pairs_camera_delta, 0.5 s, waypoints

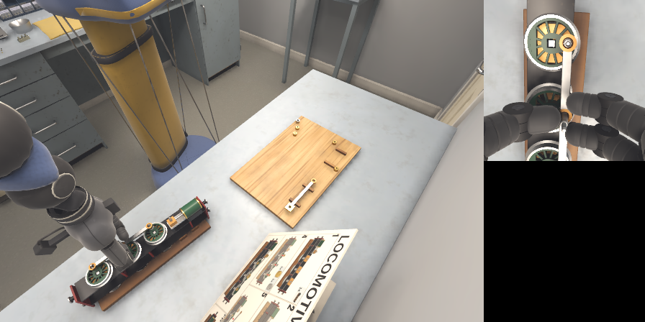R -271 190 543, 2 62 79, -65 -59 48, 4, tips 0 -15 159, 15 11 161, -15 12 161. Camera 633, -3 -61 -79

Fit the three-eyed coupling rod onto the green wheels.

position x=+0 y=+3 z=+3 grip=-3 thumb thumb_x=+0 thumb_y=-1 thumb_z=+0 index index_x=+0 index_y=-1 index_z=+0 middle middle_x=+0 middle_y=-1 middle_z=+0
